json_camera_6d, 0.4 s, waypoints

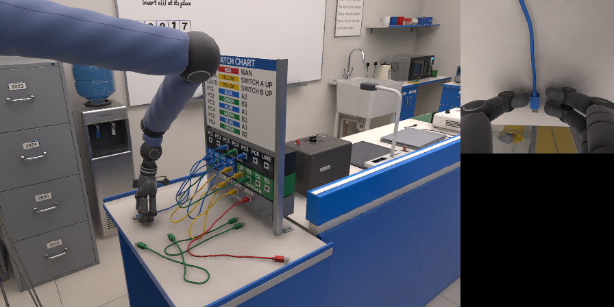R -331 238 1293, -19 94 28, 46 34 -82, 24, tips 0 -24 159, 15 22 159, -15 23 160. Base. Camera 1464, -2 -94 -34
{"arm": {"position": [-0.331, 0.238, 1.293], "rotation": [0.865, 0.027, 0.502, 0.465, 0.336, -0.819], "gripper": 0.024, "thumb": [0.000, -0.024, 0.159], "index": [0.015, 0.022, 0.159], "middle": [-0.015, 0.023, 0.160]}, "base": [0.000, 0.000, 0.000]}

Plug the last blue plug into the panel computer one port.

{"arm": {"position": [-0.329, 0.238, 1.294], "rotation": [0.872, 0.033, 0.489, 0.450, 0.340, -0.826], "gripper": 0.012, "thumb": [0.000, -0.018, 0.159], "index": [0.015, 0.016, 0.161], "middle": [-0.015, 0.016, 0.160]}, "base": [0.000, 0.000, 0.000]}
